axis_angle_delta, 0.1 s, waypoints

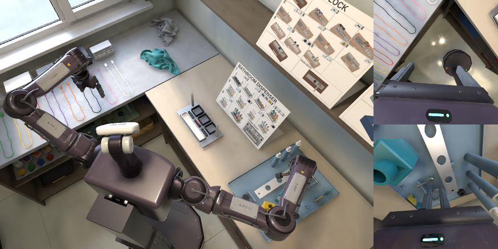R 398 -628 888, 21 -17 -96, 84 53 9, 18. L 398 442 1153, 0 0 -100, 0 -100 0, 110. Base. Camera -191 -356 2190, 46 23 -86, 35 -93 -6

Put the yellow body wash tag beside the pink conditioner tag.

right position: -1.0 -5.7 0.0; rotation: -0.36 0.04 0.93 8.6
left position: 0.0 0.0 0.0
base: -0.1 0.0 0.0
